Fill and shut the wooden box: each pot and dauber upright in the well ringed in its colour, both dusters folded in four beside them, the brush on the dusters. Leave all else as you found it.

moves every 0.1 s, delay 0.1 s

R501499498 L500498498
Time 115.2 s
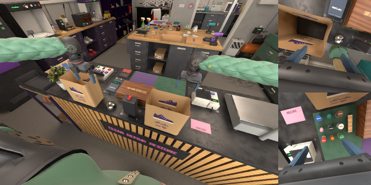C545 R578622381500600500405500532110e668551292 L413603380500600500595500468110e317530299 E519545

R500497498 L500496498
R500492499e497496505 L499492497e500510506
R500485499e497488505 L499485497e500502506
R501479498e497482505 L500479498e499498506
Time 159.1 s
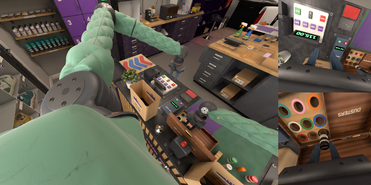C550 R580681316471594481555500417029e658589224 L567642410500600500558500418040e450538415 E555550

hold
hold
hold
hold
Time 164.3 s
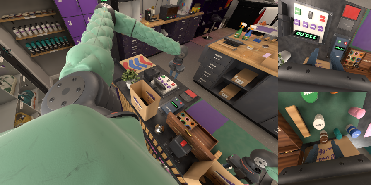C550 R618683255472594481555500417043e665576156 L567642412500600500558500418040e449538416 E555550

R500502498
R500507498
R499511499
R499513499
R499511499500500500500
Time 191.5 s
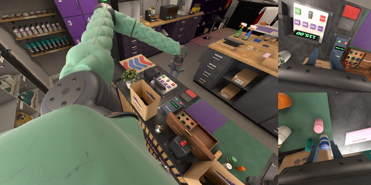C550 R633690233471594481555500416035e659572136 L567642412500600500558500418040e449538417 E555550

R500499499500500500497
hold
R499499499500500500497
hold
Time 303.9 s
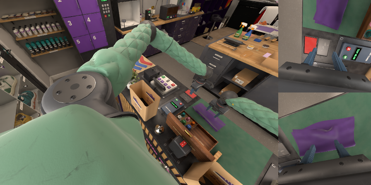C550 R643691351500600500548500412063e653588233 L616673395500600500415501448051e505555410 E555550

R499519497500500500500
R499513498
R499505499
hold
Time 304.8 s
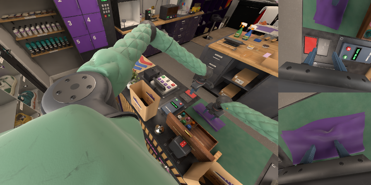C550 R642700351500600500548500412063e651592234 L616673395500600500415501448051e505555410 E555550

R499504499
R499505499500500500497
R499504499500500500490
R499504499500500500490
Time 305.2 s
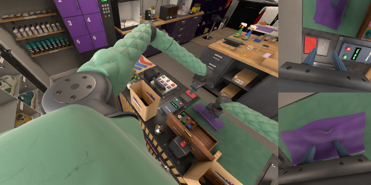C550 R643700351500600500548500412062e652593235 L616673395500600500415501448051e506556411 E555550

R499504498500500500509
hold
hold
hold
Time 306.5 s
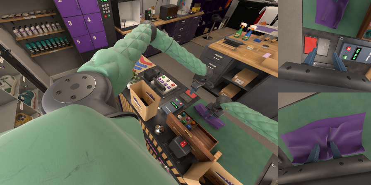C550 R643700351500600500548500412034e652593235 L616673395500600500415501448051e505556410 E555550

R499504498500500500490
R499503498500500500490
R499504497500500500490
R499504497500500500492
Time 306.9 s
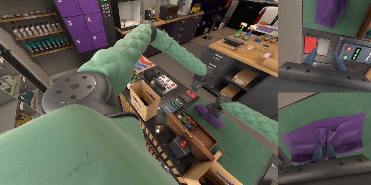C550 R643700351500600500548500412015e652593235 L616673395500600500415501448051e505556410 E555550

R499504497500500500492
R499504498500500500494
R499504498500500500495
R499504497500500500495
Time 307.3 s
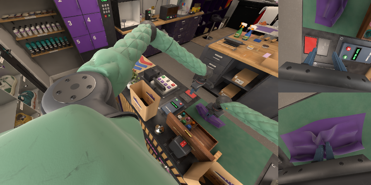C550 R643700351500600500548500412010e652593235 L616673395500600500415501448051e505556411 E555550

R499504497500500500495
hold
hold
hold
R499504498500500501490
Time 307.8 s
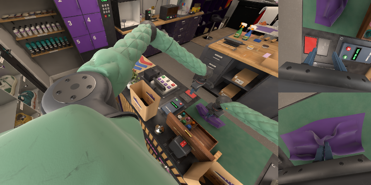C550 R643700351501600500548500412005e652593235 L616673395500600500415501448051e506556411 E555550

hold
hold
hold
hold
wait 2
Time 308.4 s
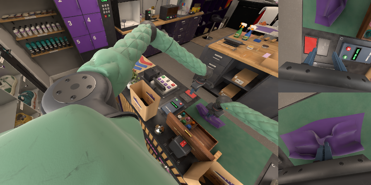C550 R643700351500600500548500412003e652593235 L616673395500600500415501448051e506556411 E555550

R499505498500499500512
R499504498
R498503499
hold
R499502498501500500512
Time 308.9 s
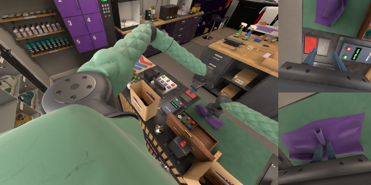C550 R643700351500600499548499412015e651593235 L616673395500600500415501448051e505556410 E555550

hold
hold
hold
R499503498500500500513
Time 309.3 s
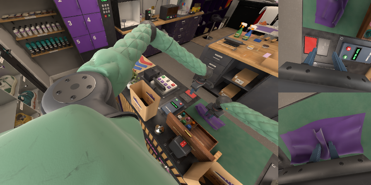C550 R643700351500600500548500412026e652593235 L616673395500600500415501448051e505555410 E555550

hold
R499502498
hold
R499503498500500500512
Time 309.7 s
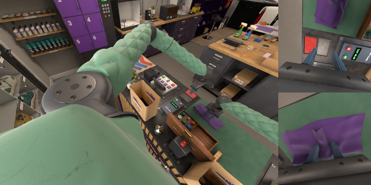C550 R643700351500600500548500412039e652593235 L616673395500600500415501448051e505556410 E555550

hold
hold
R499502498
R499502498500500500512
hold
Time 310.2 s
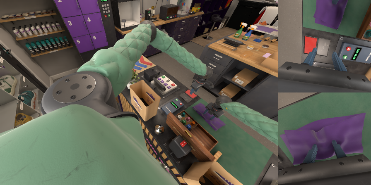C550 R643700351500600500548500412060e651593235 L616673395500600500415501448051e505556410 E555550

R499503497
hold
hold
R499502497
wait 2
R499497498 L495495502500503500500
R499491498 L490492506500506500500
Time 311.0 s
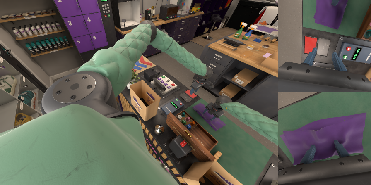C550 R642700351500600500548500412062e652592234 L616673395500600500414500449051e504555411 E555550

R499486498 L486489509500509500500
R499485499500500500497 L483487510500511500500
R497488502 L482487512500511500500
R495490507 L482487512500512501500e492497502
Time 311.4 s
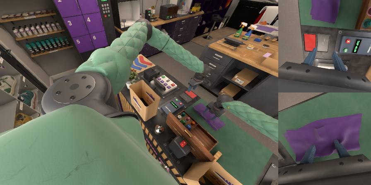C550 R642695351500600500548500412062e652590234 L609669400501600500408501461051e495553413 E555550

R494493512499500500500 L482488512500512501500
R492494516 L482487513500512500500
R491496518 L481488513500511500500
R490495519500500500497 L482487512500511500500
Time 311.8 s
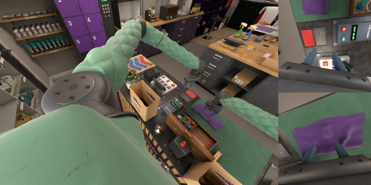C550 R639694357500600499548499412059e649590241 L602664406500600500402500479051e487551415 E555550

R490496518 L482487512500512501500
R491497517 L483487511500511501500
R493500514500500499500e486507517 L487489508500509500500e496498500
R494503512e483510524 L491492506501506500500
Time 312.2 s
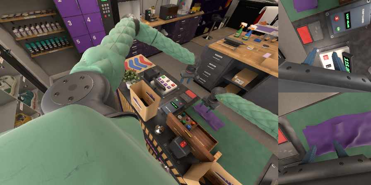C550 R636693365500600499548499412056e646591248 L595659411500600499400500495051e479548415 E555550

R496505508 L495495502501503500500
R497504505 L499497499500501500500
R498504501500500500500
hold
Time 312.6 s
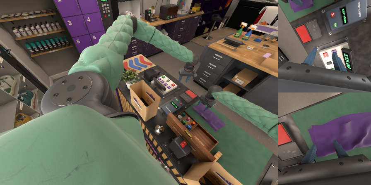C550 R634695369501600498548498412056e643592251 L593658413500600500400500500051e478547415 E555550

hold
hold
hold
R500502499
R500506499 L499498499
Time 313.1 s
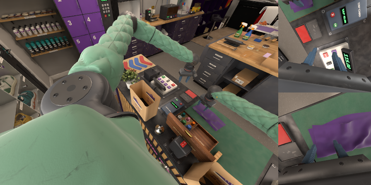C550 R634695369501600498548498413056e642592252 L593658413500600500400500500051e478546416 E555550

R499508499500499500500
R499508500
hold
R499500499
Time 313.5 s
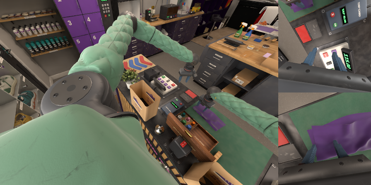C550 R634699370500600498549498413056e641595252 L593658413500600500400500500051e478546415 E555550

hold
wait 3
R499499498
R499501498
R500503498
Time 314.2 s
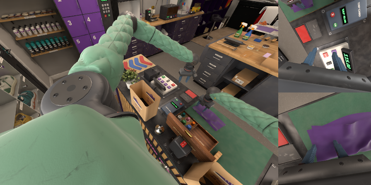C550 R634700370501600498549498413056e641595252 L593658413500600500400500500051e478546415 E555550

R500504498
R500505498
R500504498500500499500
hold
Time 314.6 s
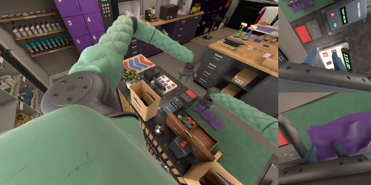C550 R634700370500600499549499413056e641595253 L593658413500600500400500500051e479547416 E555550

hold
R500504498
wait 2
R500504497499500499490
R501504495499500499490
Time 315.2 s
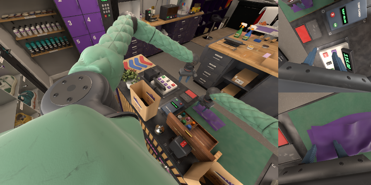C550 R634700370501600500549499413056e641595253 L593658413500600500400500500051e479547416 E555550

R502503494499501499490
R503503492499501499493
R504504491499500499490
R504504491499500500490
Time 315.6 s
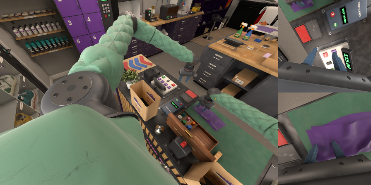C550 R635700369501600500549500413038e642595251 L593658413500600500400500500051e479547415 E555550

R504503491498500500490
R504504491498500499490
R504504492499500499490
R504504491499500499490
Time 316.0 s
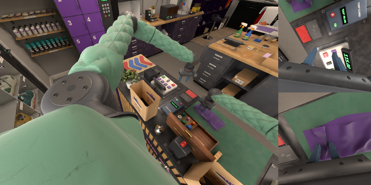C550 R636700367500600500549500413022e643595249 L593658413500600500400500500051e479547416 E555550

R504504491499500499490
R504504492499500499491 L500498498
R503504493499500500494
R502504494499500500495
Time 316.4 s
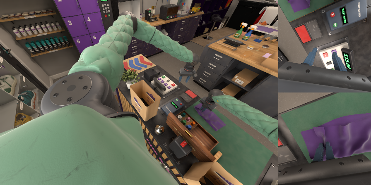C550 R637700365501600499549499413005e644595248 L593658413500600500400500500051e479547416 E555550

hold
hold
hold
hold
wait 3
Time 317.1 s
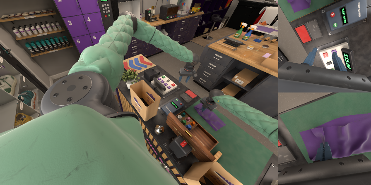C550 R637700365501600499549499413003e644595248 L593658413500600500400500500051e479547416 E555550

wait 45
R500503497
R499502498
R498501500
R498501501
R497501502
R497501502
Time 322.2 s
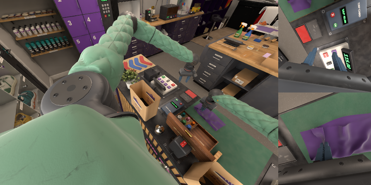C550 R636700366501600499549498413003e643595249 L593658413500600500400500500051e478547416 E555550

R497501502500500500506
R497500501
R497500501500500500510
R498501501
